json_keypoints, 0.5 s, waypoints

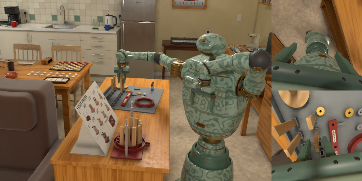R 124 -758 120, 1 0 -100, -54 84 -1, 34. L 287 72 227, 0 0 -100, 0 -100 0, 110. Base. Camera 1534 828 832, -66 -67 -35, -72 70 2
{"right": {"points": [122.4, -757.7, 239.9, 138.3, -780.8, 120.1, 108.9, -735.1, 119.7]}, "left": {"points": [287.6, 72.2, 346.7, 287.5, 7.4, 226.6, 287.3, 137.4, 226.8]}, "base": [0.0, 0.0, 0.000]}

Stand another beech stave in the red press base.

{"right": {"points": [123.1, -757.7, 239.1, 129.8, -766.8, 119.2, 118.7, -749.7, 119.1]}, "left": {"points": [287.7, 72.4, 346.4, 287.7, 7.4, 226.4, 287.5, 137.4, 226.5]}}
